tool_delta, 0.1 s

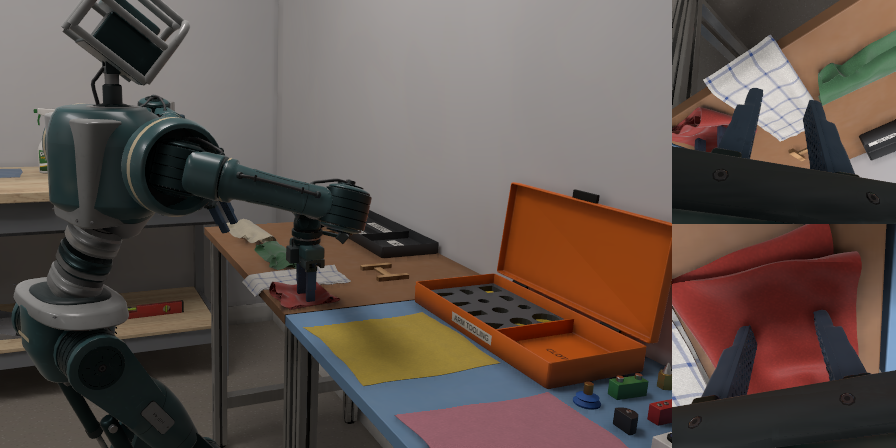R -54 510 1486, 0 100 1, 39 0 -92, 49. L -257 384 1628, 39 90 17, 31 -30 90, 36. Base. Camera 526, 1 23 97, 100 -3 0

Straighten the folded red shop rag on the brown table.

R490501502500500500500 L500500500 B500500500
